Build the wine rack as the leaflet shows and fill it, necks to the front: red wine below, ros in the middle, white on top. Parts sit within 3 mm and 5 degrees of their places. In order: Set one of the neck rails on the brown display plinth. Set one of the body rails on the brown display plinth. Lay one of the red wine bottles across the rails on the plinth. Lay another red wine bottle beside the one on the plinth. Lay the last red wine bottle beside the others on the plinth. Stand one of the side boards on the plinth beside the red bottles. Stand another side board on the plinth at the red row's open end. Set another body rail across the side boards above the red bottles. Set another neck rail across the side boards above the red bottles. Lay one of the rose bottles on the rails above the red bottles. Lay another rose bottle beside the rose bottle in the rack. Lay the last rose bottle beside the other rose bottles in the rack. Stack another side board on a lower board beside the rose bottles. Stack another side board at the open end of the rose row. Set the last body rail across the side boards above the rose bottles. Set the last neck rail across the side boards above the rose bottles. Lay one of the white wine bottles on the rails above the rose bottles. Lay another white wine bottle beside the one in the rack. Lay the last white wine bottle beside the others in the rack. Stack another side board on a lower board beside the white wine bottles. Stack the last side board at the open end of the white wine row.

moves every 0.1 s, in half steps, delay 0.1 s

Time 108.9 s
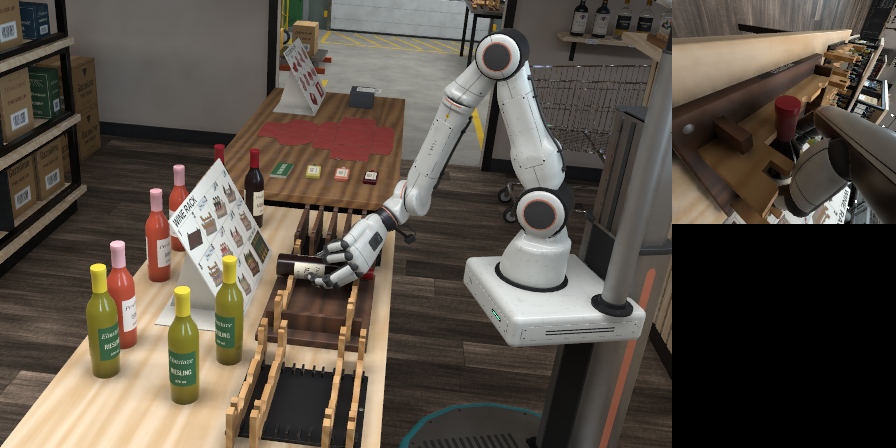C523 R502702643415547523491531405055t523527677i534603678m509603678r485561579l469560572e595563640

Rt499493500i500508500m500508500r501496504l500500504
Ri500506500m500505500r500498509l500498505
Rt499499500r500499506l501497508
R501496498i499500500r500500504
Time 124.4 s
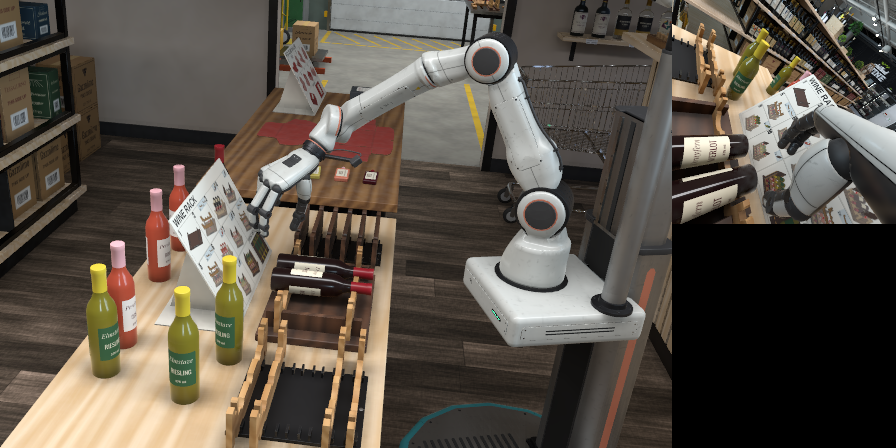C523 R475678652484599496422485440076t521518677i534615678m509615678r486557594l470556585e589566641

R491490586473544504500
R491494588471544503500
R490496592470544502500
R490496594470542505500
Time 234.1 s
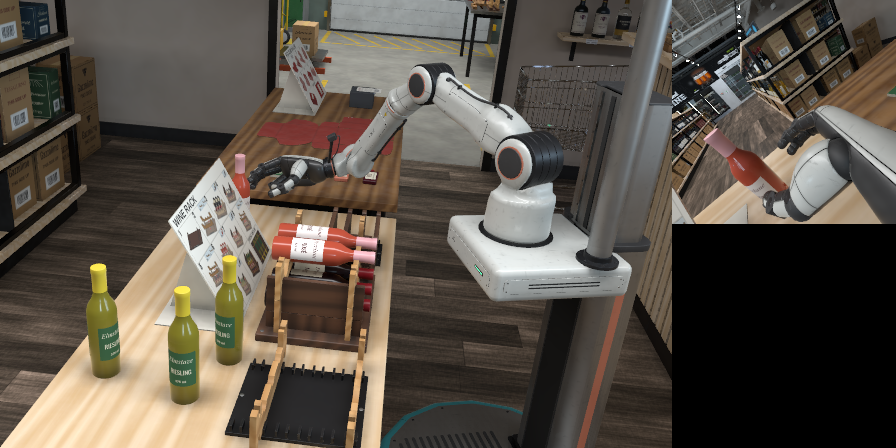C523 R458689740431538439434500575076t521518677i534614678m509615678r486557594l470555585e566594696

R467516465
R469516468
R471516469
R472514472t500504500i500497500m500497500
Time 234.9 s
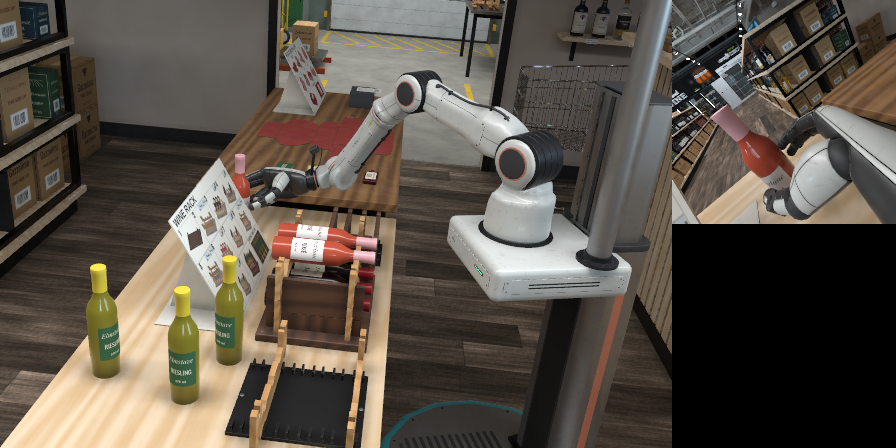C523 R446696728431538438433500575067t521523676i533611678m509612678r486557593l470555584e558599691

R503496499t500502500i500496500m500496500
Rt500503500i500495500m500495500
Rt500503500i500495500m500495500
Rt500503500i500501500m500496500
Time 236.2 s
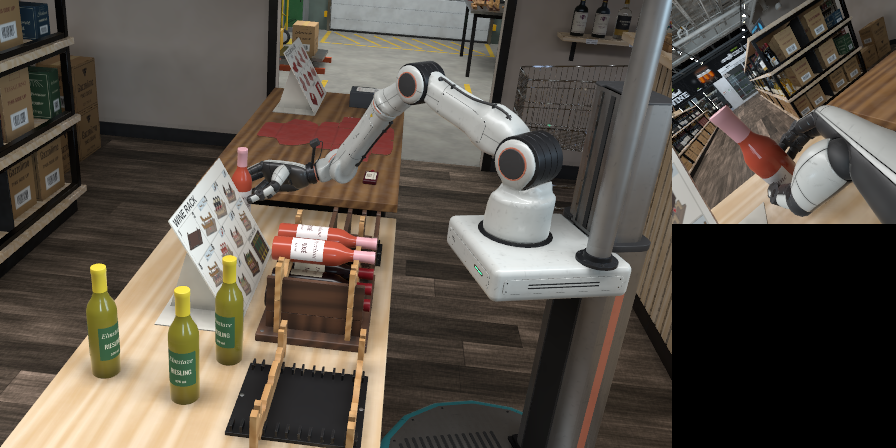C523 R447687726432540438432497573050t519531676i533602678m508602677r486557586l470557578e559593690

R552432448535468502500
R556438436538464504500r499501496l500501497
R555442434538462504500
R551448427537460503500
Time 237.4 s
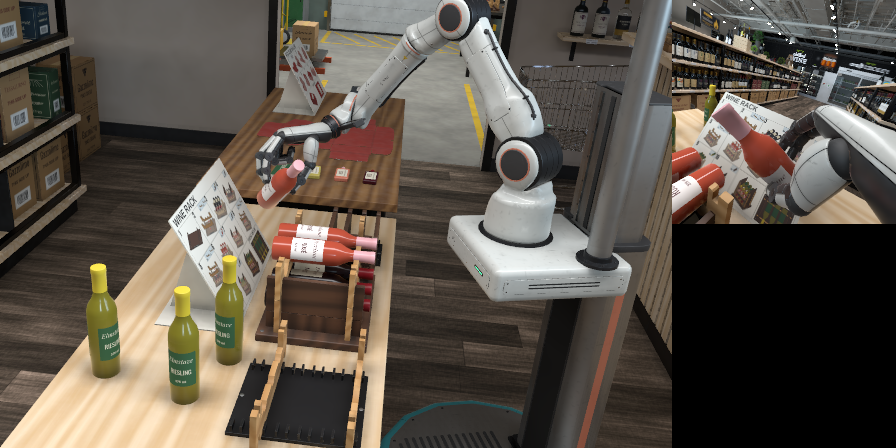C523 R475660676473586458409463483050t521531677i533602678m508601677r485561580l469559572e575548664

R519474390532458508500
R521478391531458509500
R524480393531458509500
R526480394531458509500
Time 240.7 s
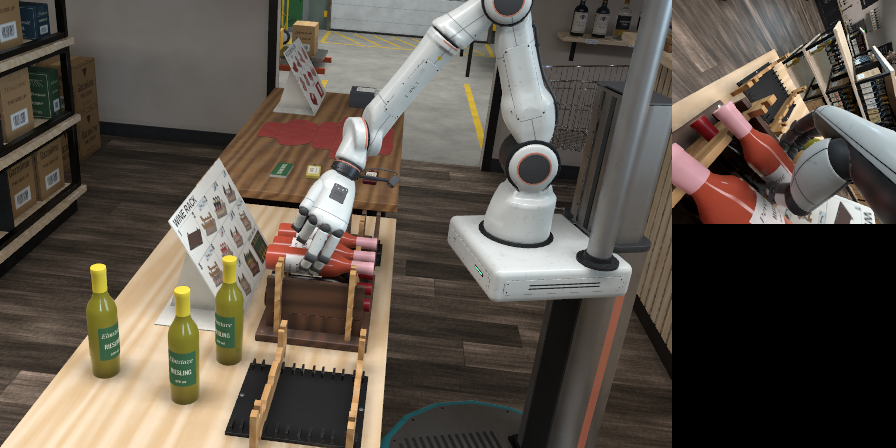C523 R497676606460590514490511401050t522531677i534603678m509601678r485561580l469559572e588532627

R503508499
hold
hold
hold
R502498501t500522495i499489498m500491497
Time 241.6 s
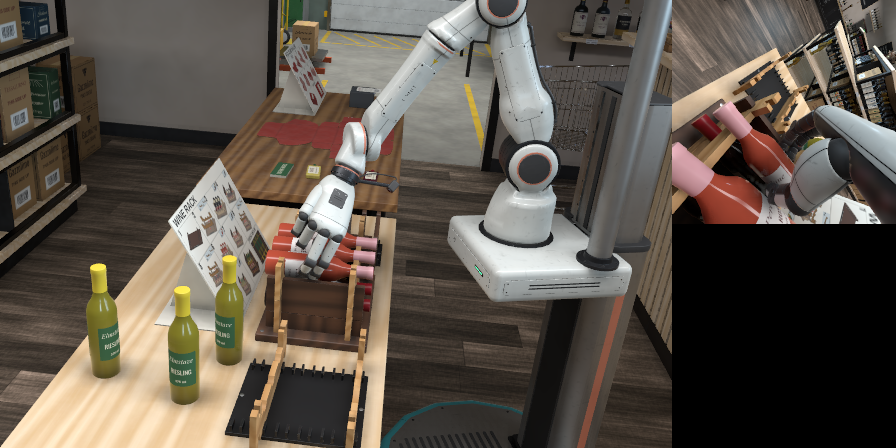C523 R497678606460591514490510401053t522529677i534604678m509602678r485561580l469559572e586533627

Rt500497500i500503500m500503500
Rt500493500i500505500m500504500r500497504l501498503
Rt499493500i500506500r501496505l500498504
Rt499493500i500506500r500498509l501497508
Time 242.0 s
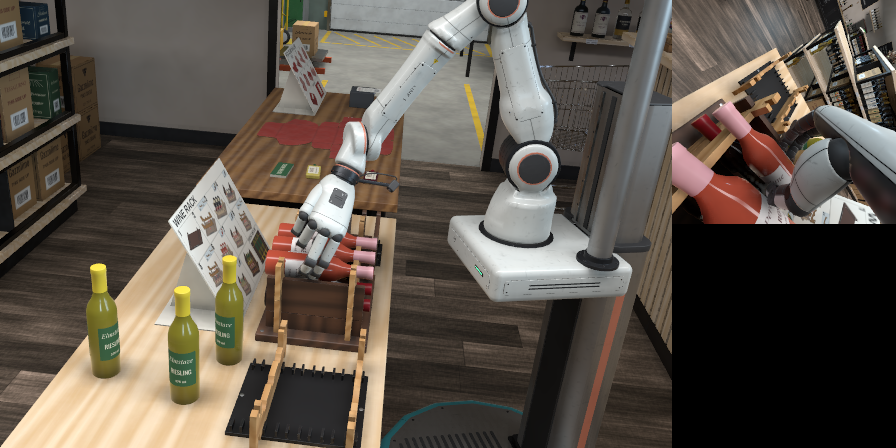C523 R497678606460590514490511401056t522529676i534606678m509607678r486559582l469558574e586533627

Rt499493500i500507500r500499506l500499505
R502490501t499492500i500508500
R503474499i500509500r500500503l501500502
R502458496t500497501i500495501m500494500r500500505l501499505
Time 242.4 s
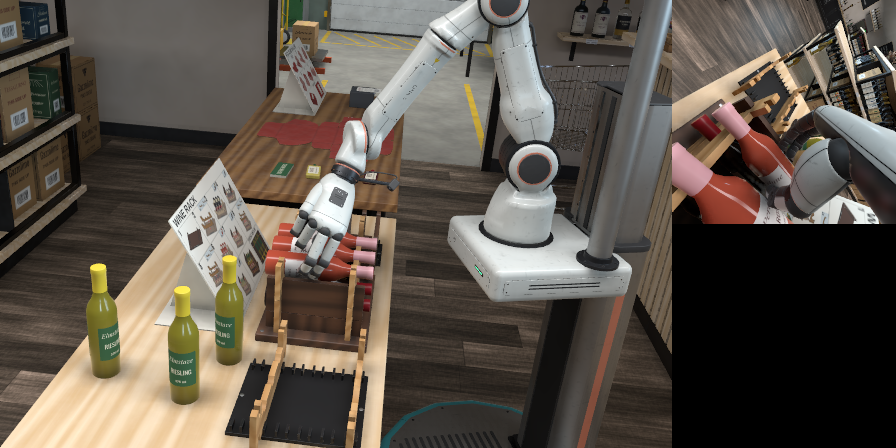C523 R497676606460590514490511401062t521525676i533611678m509608678r486557589l469556580e586533627

R502452496i500489500m500489500l501499504
R501450507498506499500t500501500i500488500m500488500
R502450526495516497500i500489500m500488500
R505456550488528496500i500488500m500490500
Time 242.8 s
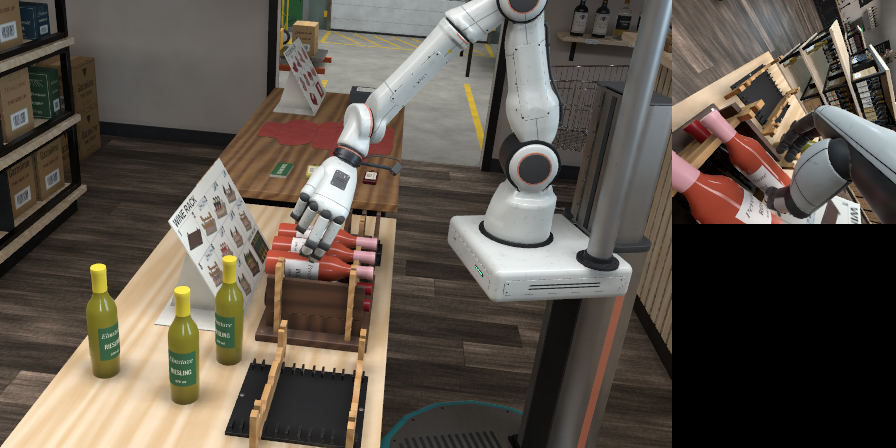C523 R497666606460591514487510401054t521524677i533601678m509596678r486557594l470555584e595530626

R508468576485540494500i500488500m500495500
R508482597483548493500i500494500m500496500
R512494608484550492500t500503500i500499500m500499500
R514504616487550491500t501514499i499496499m500494498r500500498l501500499
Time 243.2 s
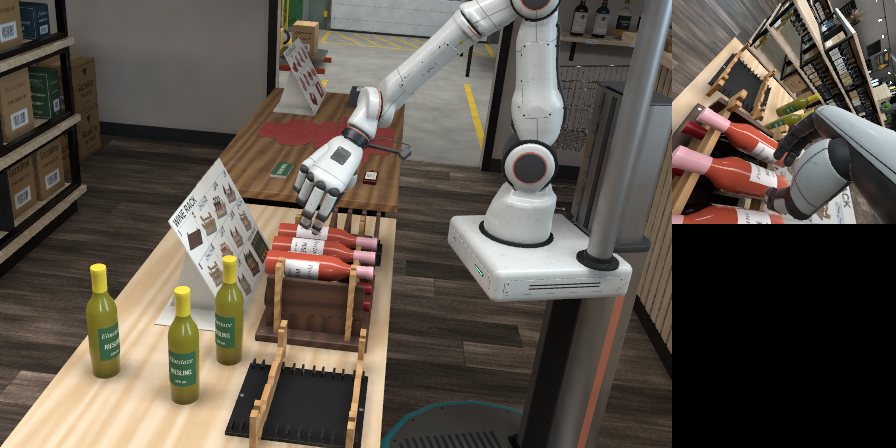C523 R500660624468594514457499410044t521523676i534589678m509588678r486557594l470555584e603529628

R517508619489550490500t500505500i500498500m500499500r500499500l501500500
R520512621489552490500t500507500r500500501
R521512619489552492500t500507501r500500501l500500501
R521516619490550493500t500513500m500501500
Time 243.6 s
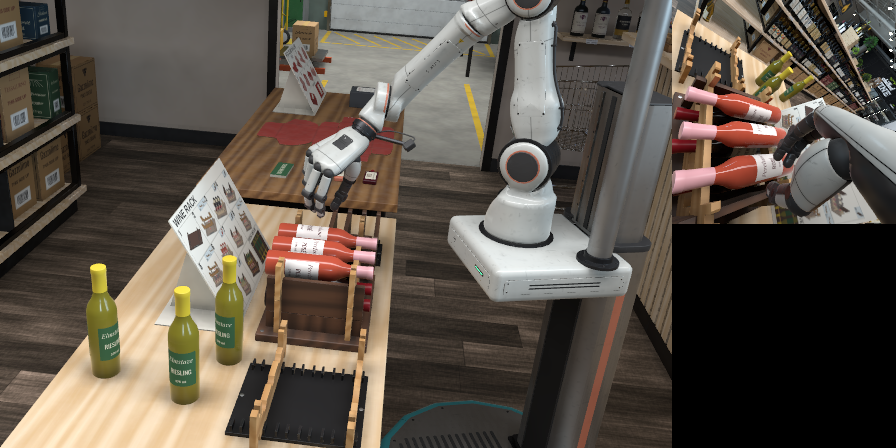C523 R504662650480597512426493433033t521532676i533587678m509586678r486557594l470555584e603529631

R520524618491550491500t500510500i500499500
R513530617491552491500t501515496i499492497m499493497r500500498l500501498
R511538618491552491500t500501500i500501500m500501500r500500501l501500500
R509544617493550492500t500502500i500500499m500499500r500500501
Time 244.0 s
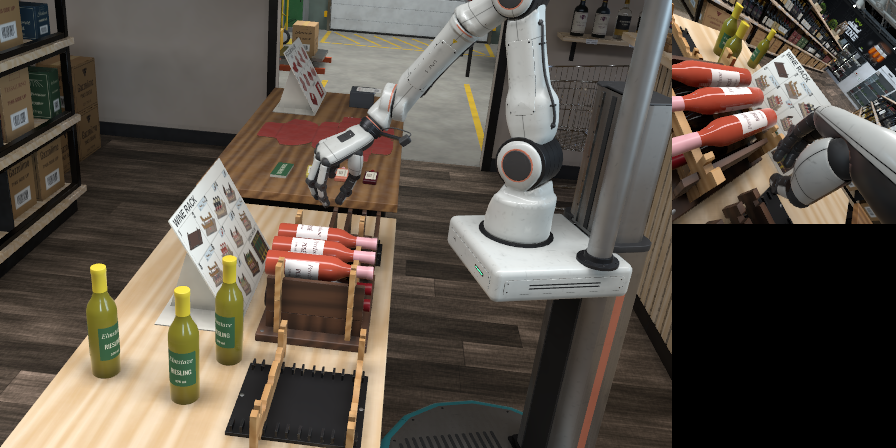C523 R508668676490599508406493467014t522548675i533583677m509583676r486557593l470556584e599531639

R506546614492550494500t500508498i500498499m500497499r500500498l500500498
R505546604492546494500t502520494i499490497m499491496r500500496l501500496
R506544584494538495500t500498501i500503501m500502501r500500501l500500501
R503542556497526496500m501507503
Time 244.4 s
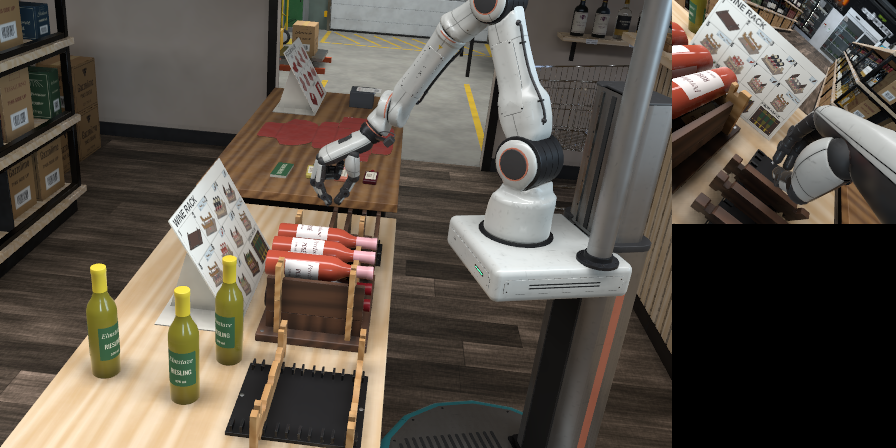C523 R510678699497600500400497502000t523559672i533579675m508579674r486557591l470556582e591536652

R500538525503512499500m501508503r500500503l500500502
R502526505
R501510498
R501502498502500501500
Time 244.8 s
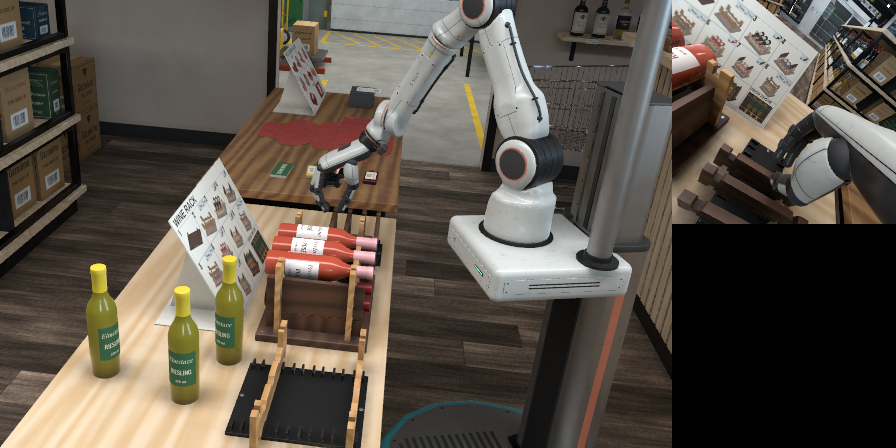C523 R510685705499600500401499510019t522547676i533587678m509587678r486557594l470555584e586540658

hold
hold
R501498498
hold
R500498496
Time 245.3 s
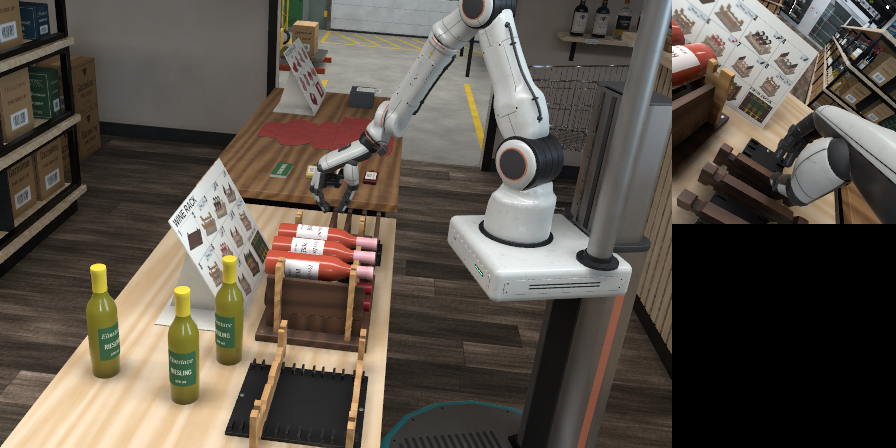C523 R510685705498600500401498510019t522546676i533587678m509587678r486557594l470555584e586540659

hold
hold
hold
R503514499
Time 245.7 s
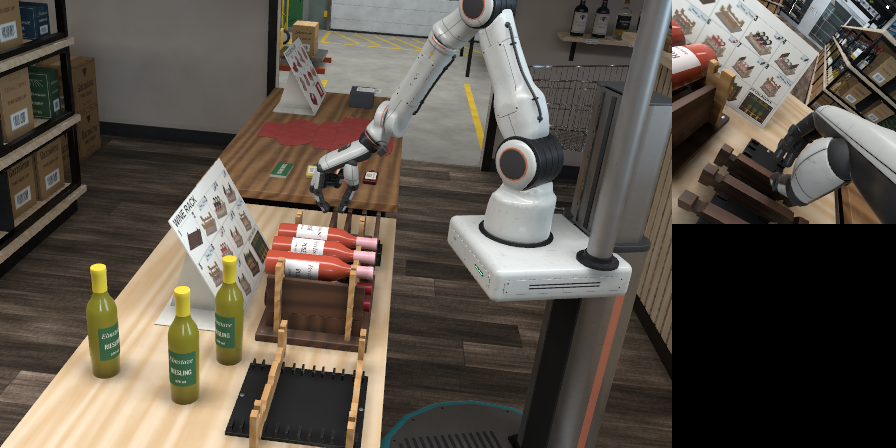C523 R510685704498600500401498510019t522546676i533587678m509587678r486557594l470555584e586540658

R503528499
R501530498
R501526498
R503522499
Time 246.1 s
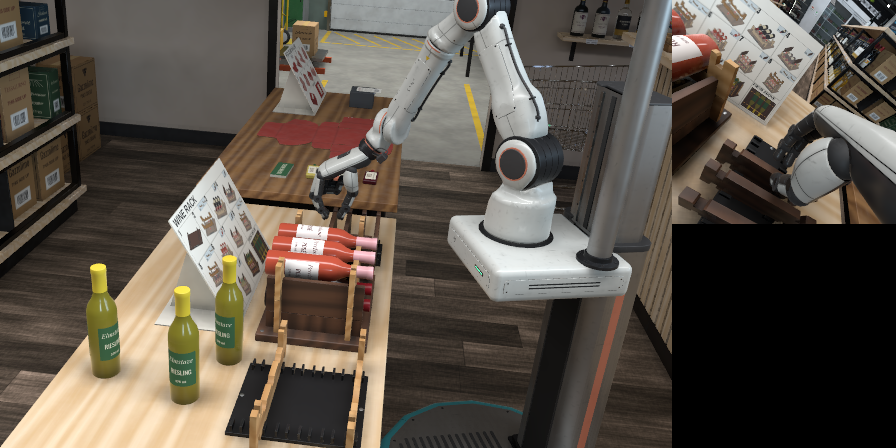C523 R510691704498600500401498510019t522546676i533587678m509587678r486557594l470555584e584542661

R503522499t500501500i500499500m500498500
R500518500t500502500i500501500m500499500r500500499
R501518498t500509498i500497499m500496498r500501497l500500498
Rt500504500i500497500m500496500r499500500l500500501
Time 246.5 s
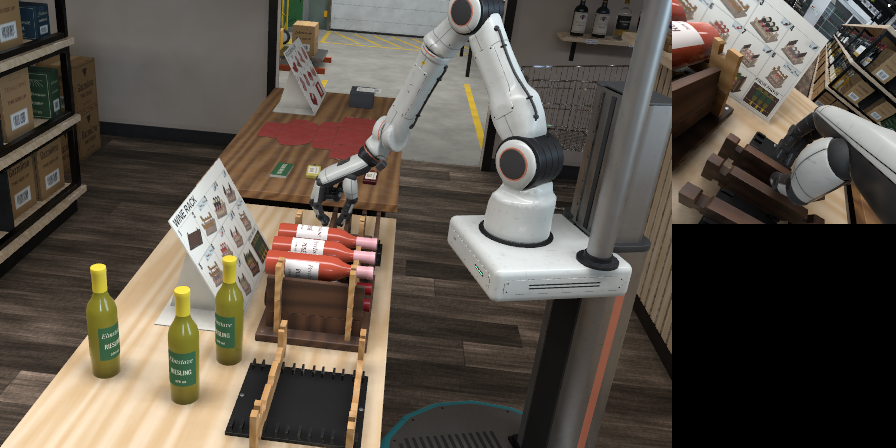C523 R510696704498600500401498510017t522548676i533587677m509586678r486557594l470555584e581544664

Rr500500501l500500501
R501498498t499495501i500498501m500502501
Ri500497500
Ri500496500
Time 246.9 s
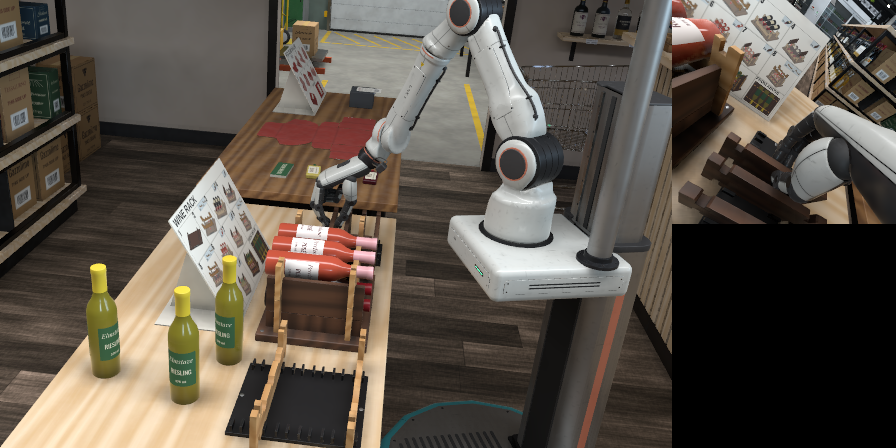C523 R510697704498600500401498510013t521549676i533583678m509584678r486557594l469555585e581545665

Rt500499500i500496500
Ri500496500
Ri500496500
Ri500498500
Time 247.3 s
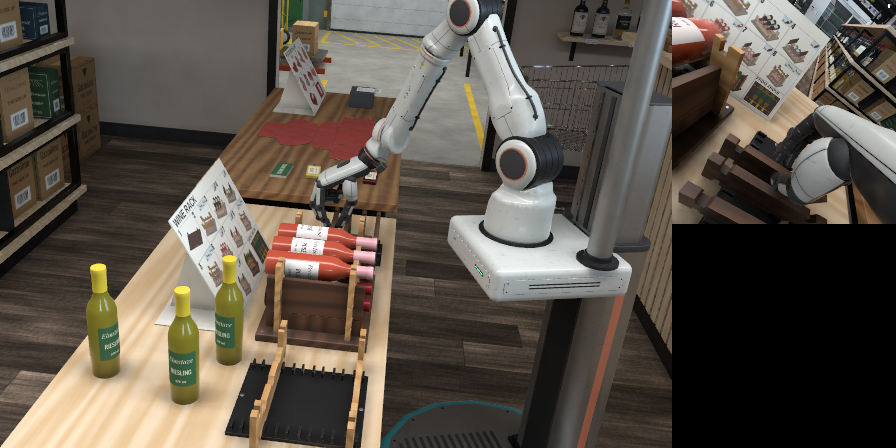C523 R510697704498600500401498510014t521547676i533579678m509586678r486557594l470555585e581545665

Rt502516495i499494497m499493497r500500498l501500498
Rt503531489i497487494m499486494r500500496l501501496
R501496498t505540483i496481491m499482491r500500496
R501480498t504536485i495479491m499486493r500500496l501501496
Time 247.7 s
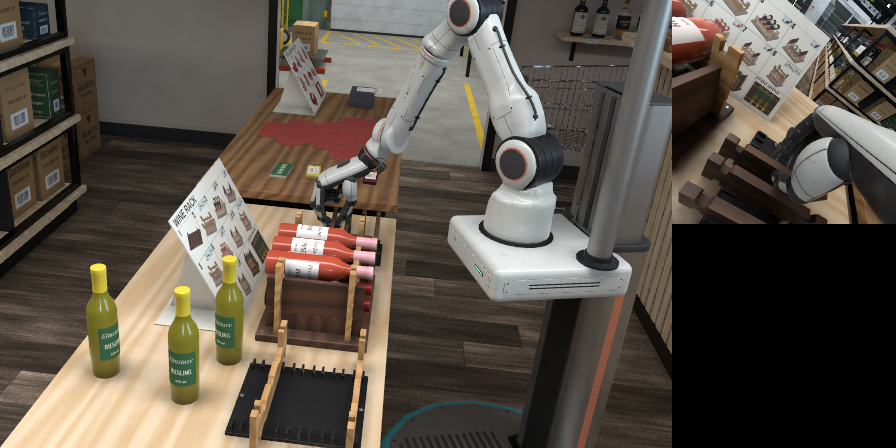C523 R510697704498600500401498510006t521552675i534579678m509580676r486557591l470556582e581545665

R501464498i495478490m499486493r500500496l501501497
R503452499r500500496l501501497
R501448498r500501496l500501497
R497442496499498502500m499485493r500501496l500500497
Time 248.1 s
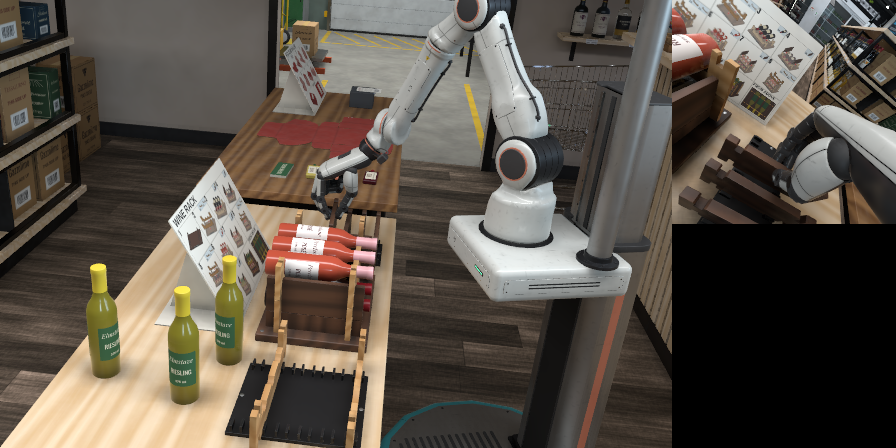C523 R510689704498600500401498510006t521553675i532579678m509580676r486557586l470557578e584542661

R494436490499494502500r499501496l500501497
R484422478499482502500
R477410461499472502500r499501497l500501497
R479406442500462500500
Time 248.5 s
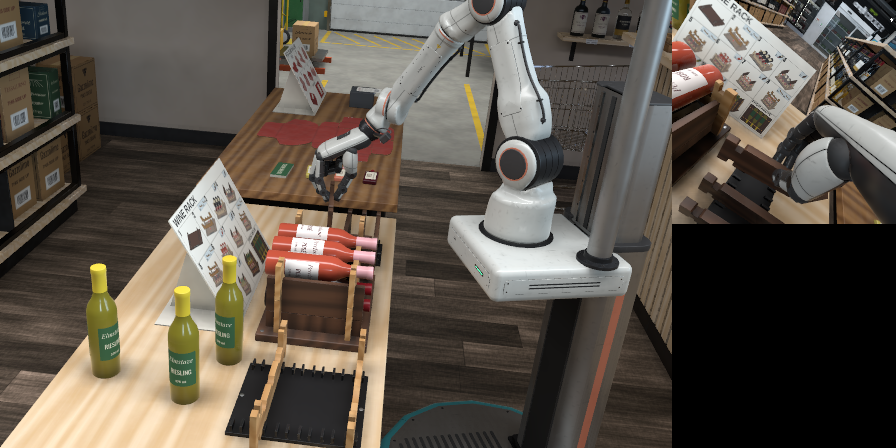C523 R508673701496600500400496501006t521553675i532579678m509580676r486558582l469558574e590536653

R482408425499456497500
R488416410497454496500r500502499l500501499
R494428402497456496500
R496438394498456499500
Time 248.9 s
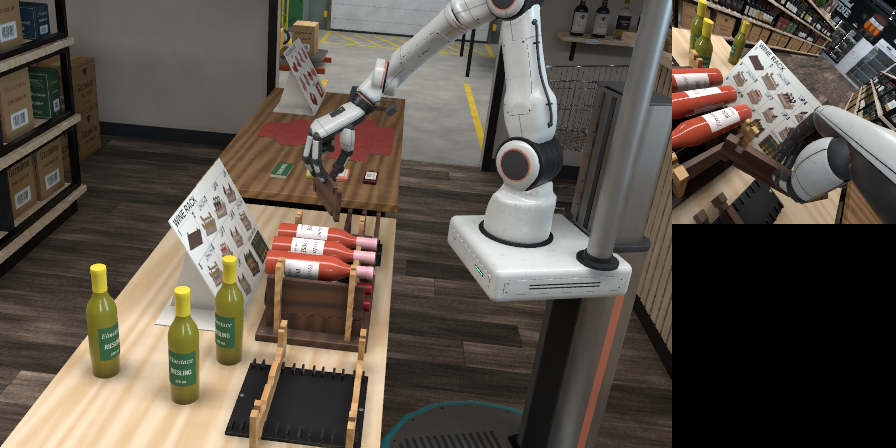C523 R504654684497600500405497469006t521553675i532579678m509580676r486560580l469559572e597532643

R496450387496456498500
R494466382496456498500
R491476378496454498500
R492484376496456498500
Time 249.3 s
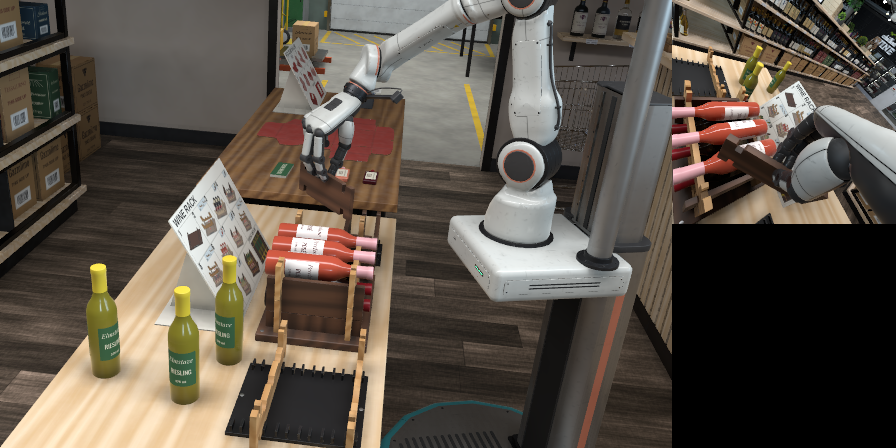C523 R503645659498600501420499440006t521553675i532579678m509580676r486560580l469560572e602530634

R492488376496456498500
R495492376496456500500
R497494376496458500500
R499496376496458500500
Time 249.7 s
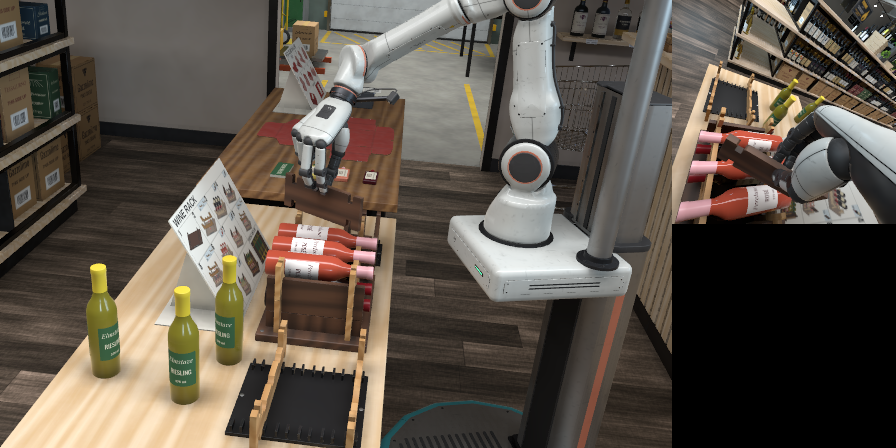C523 R502643632499600500444500417006t521553675i532579678m509580676r486560580l469560572e602529631

R499494376496458500500
R497494379496458500500
R498496386496460500500
R499502402496466500500
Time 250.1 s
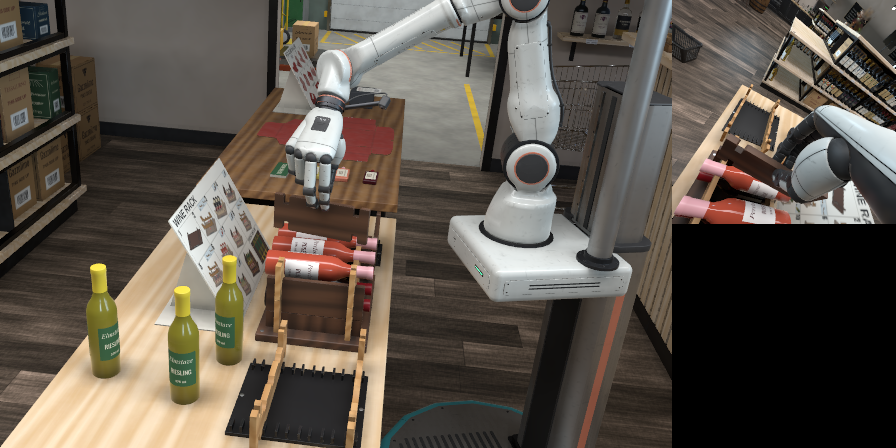C523 R501642606500600500473500404006t521553675i532579678m509580676r486560580l469560572e597530628

R502510422496474500500
R502522456496484500500
R501526485
R501518498
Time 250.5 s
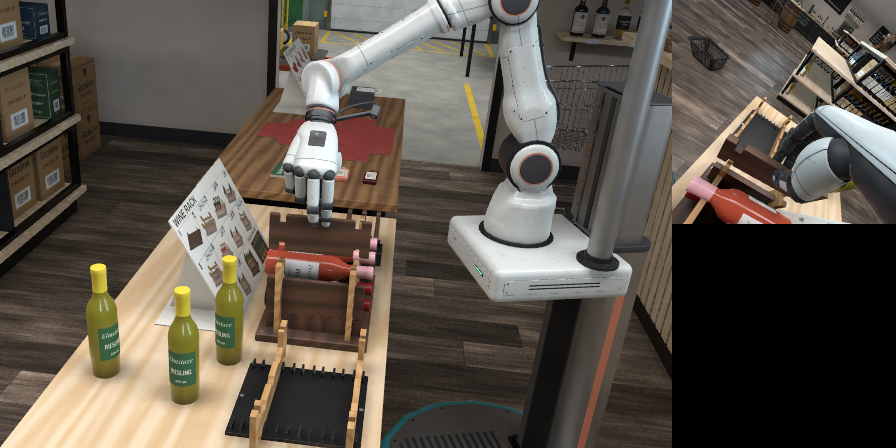C523 R501646592500600500490500401006t521553675i532579678m509580676r486560580l469560572e591532625

hold
hold
hold
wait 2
R501498503
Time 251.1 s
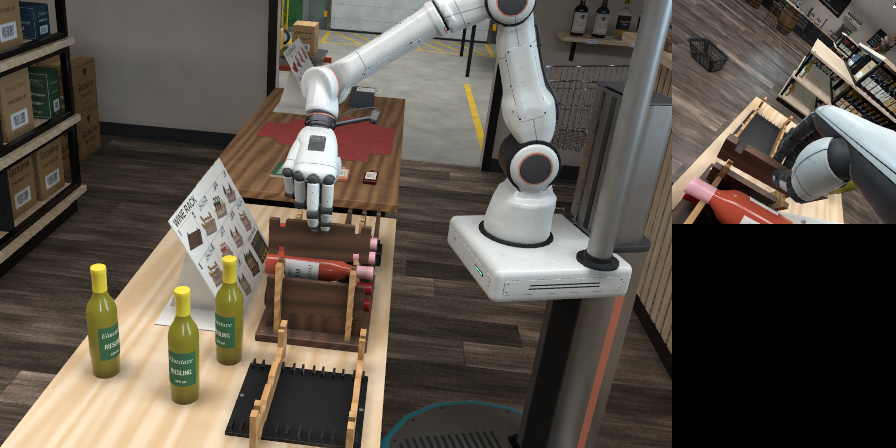C523 R501647592500600498489498401006t521553675i532579678m509580676r486560580l469560572e589532626

hold
hold
hold
R499512502500502500500
R497526501501506498500
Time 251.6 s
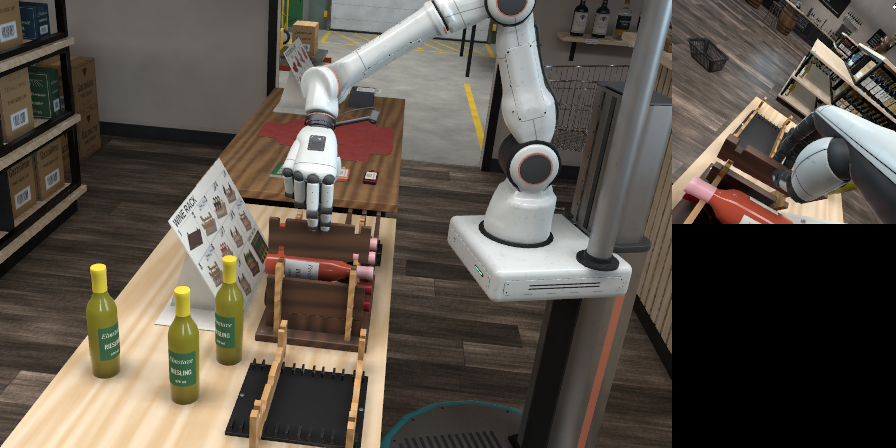C523 R501647592500600498489498401006t521553675i532579678m509580676r486560580l469560572e589532626

R499530502
R502526501
R502524501
R502524501
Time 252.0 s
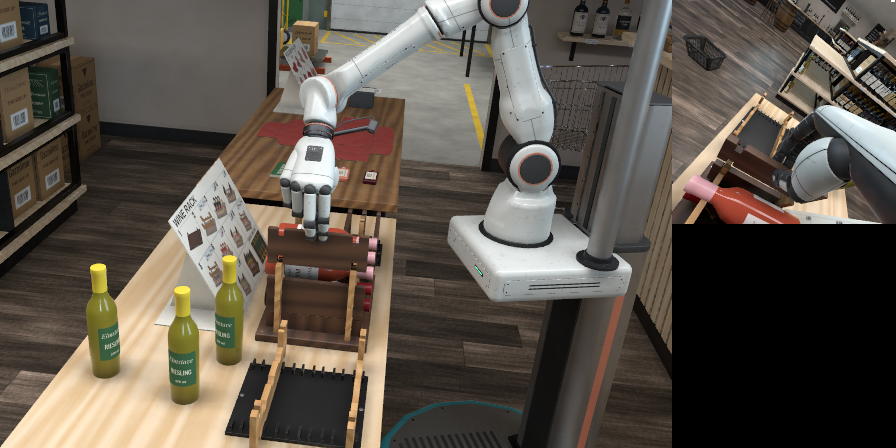C523 R500654592501600499487499401006t521553675i532579678m509580676r486560580l469560572e586533626

R502524501
R504524502
R504522502
R502518501
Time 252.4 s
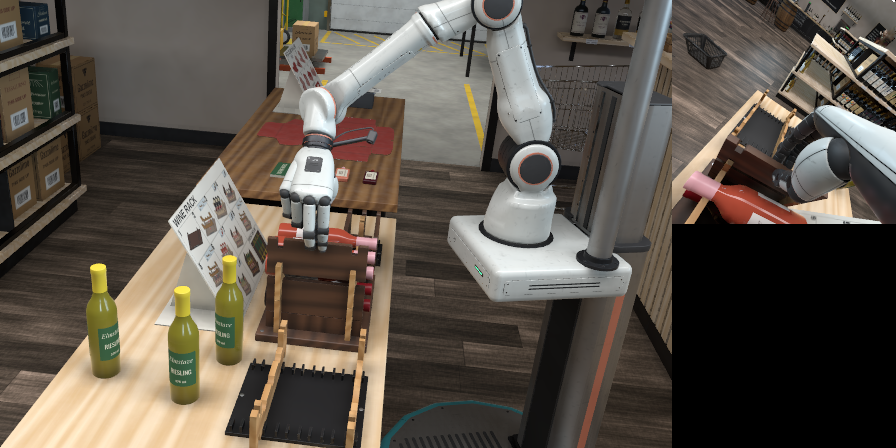C523 R501660592501600499487499401006t521553675i532579678m509580676r486560580l469560572e582534626

R502510501
R502502501
Rt505534485m499484492r500501499
hold
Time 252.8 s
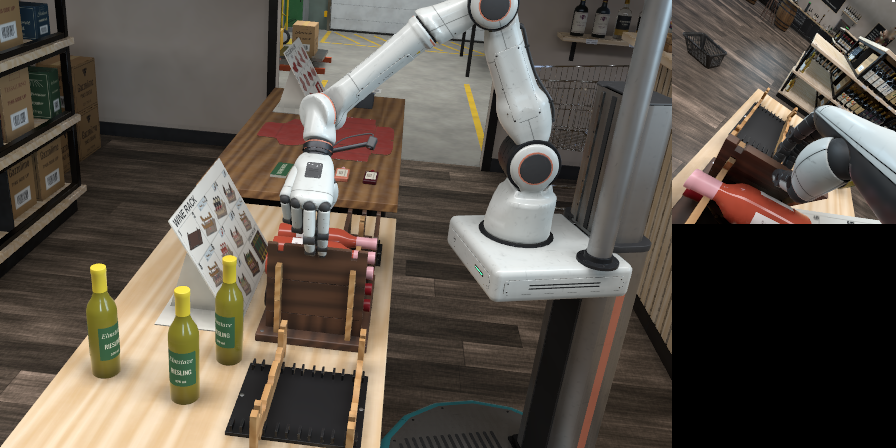C523 R500662592501600499487499401006t521553675i532579678m509580676r486561579l469560572e581535626

R502504501t503526490i498483493m499488494
Rt501509497i500494498m499496498
Rt500499500i500501500m500501500r500499500
Rt500499500i499502500
Rt500499500i499502500m500502500
Rt500499500i499502500m500502500
Rt500497500i499504500m500504500
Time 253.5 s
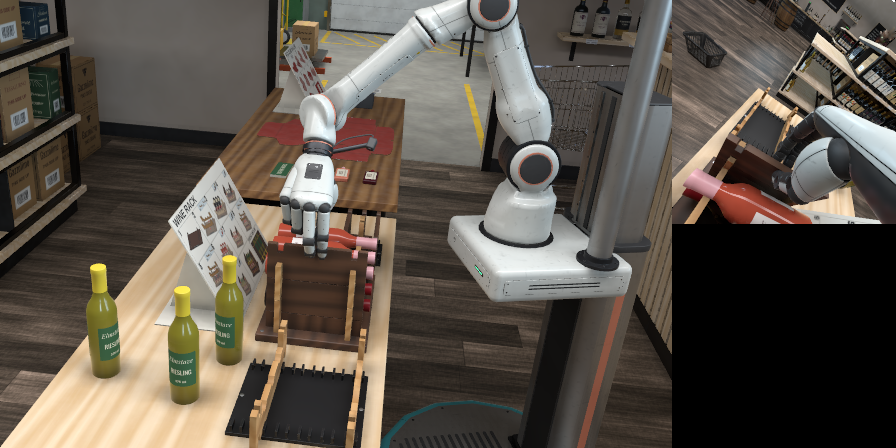C523 R500663592501600499487499401010t520550676i532582678m509582676r486560579l469560572e581535626

Rt500496500i500503500
Rt500497500i500503500m500501500r500500502l500499501
Ri501503500m500501501r500499502l501498505
R502494501t501499501i501503500m500501501r500498508l500498504
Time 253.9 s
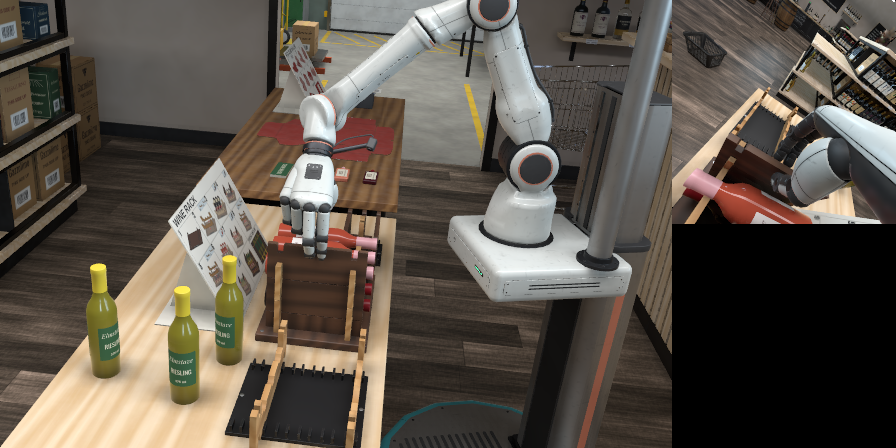C523 R500663592501600499487499401018t520547676i532585678m509586676r486560580l469559572e581535626

R502480501m500502501r500498506l501498508
R501464503i501500500m500501501r500498511l501498509
R502454510500504500500t501502500i501498500m500500501r500499507l501498507
R504454522500508500500t501500500i501499500m500500501r500500505
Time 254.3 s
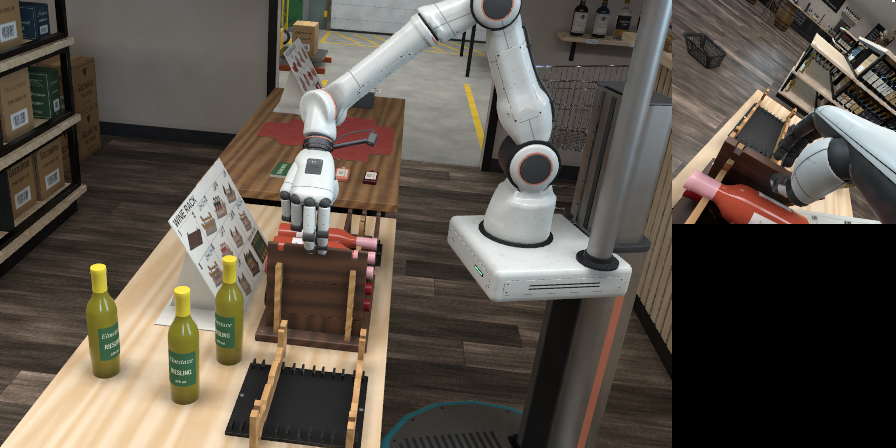C523 R500659592501600499487499401021t521546676i533588678m509587677r486557589l469556581e583534626

R508466554499520502500
R511482582497532501500t500499500
R514498607496540500500
R515512618497546501500
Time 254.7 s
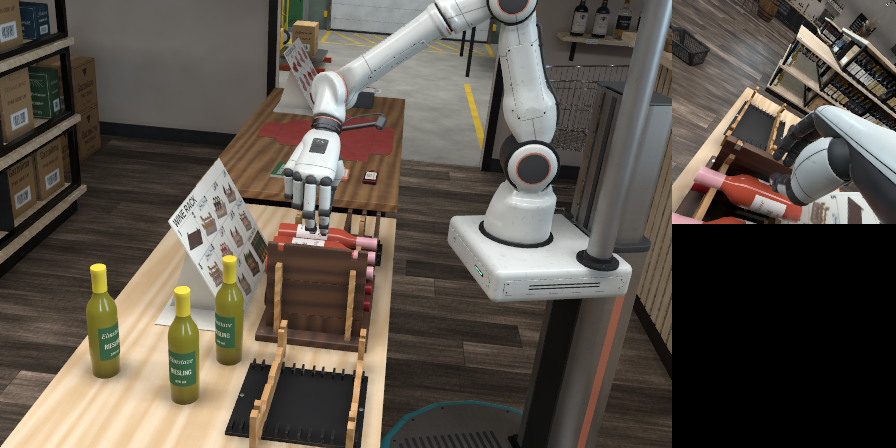C523 R502651603500600498472498404020t522546676i534587678m509587678r486557593l470555584e592531628

R518524622500548500500
R517532619501544498500
R515536618503544499500
R516538617503546499500
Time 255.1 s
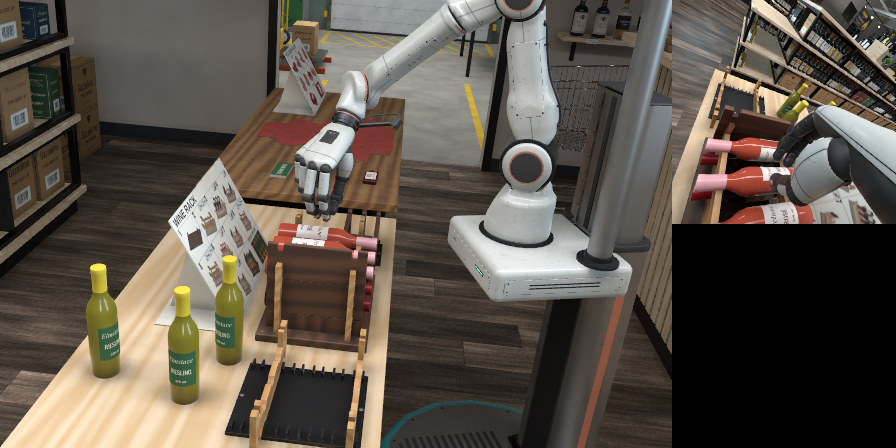C523 R505656629498600495440495420020t522546676i534587678m509587678r486557593l470555584e597530632

R521536615503546499500
R524536618504546500500
R525536617505544498500
R526536615505544498500
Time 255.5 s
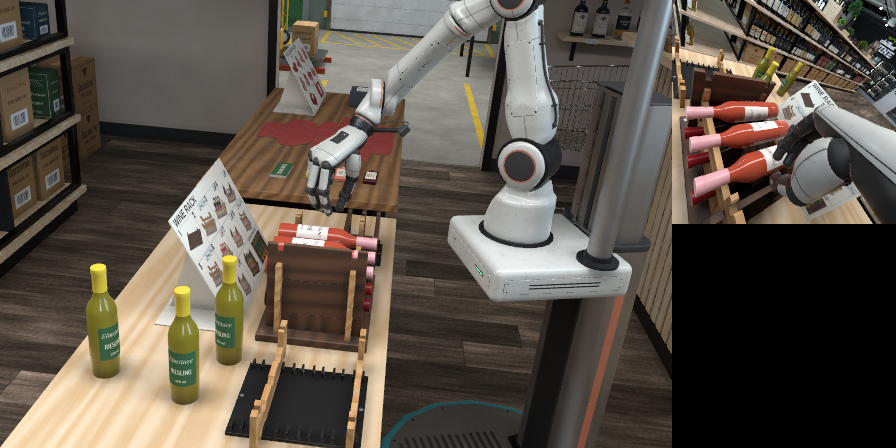C523 R509664655497600495416494446020t522546676i534587678m509587678r486557593l470555584e597531638

R527538613505546498500
R529540614506546497500
R527540613506546497500
R524538610506546497500
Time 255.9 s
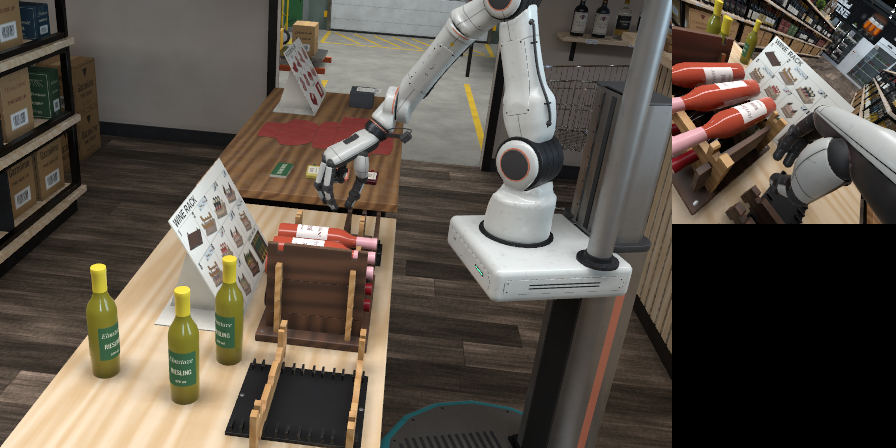C523 R515672681497600496403496477020t522546676i534587678m509587678r486557593l470555584e596533646

R524536593505540498500
R519536571505532498500
R511536540505518498500
R502532513505506498500
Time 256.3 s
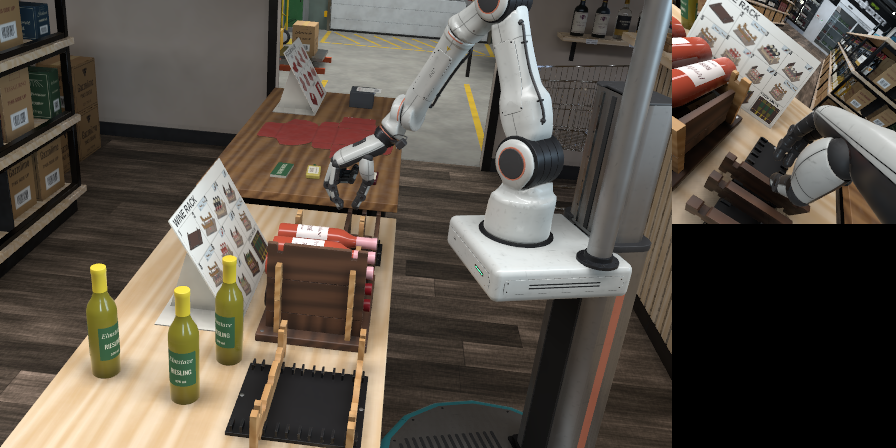C523 R520681702498600498400498508020t522546676i534587678m509587678r486557593l470555584e593536654

R500520500
hold
hold
hold
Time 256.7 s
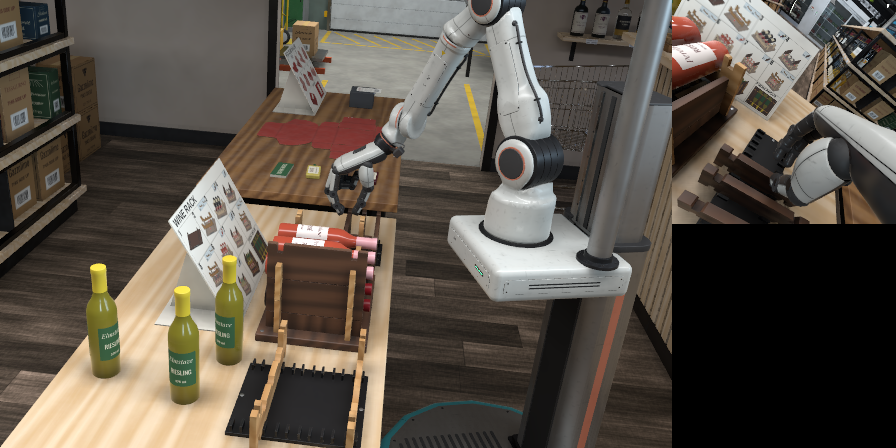C523 R520685703499600500401499510020t522546676i534587678m509587678r486557593l470555584e591538657

hold
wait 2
R499500497
hold
hold
